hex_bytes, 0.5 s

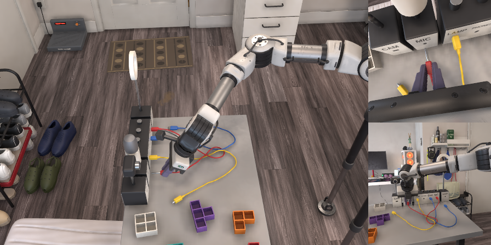R -96 976 728, -50 87 -1, -2 0 100, 12. Camera 1823, -3 72 70, 100 4 0

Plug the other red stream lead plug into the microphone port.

83E80780A800800800FFF
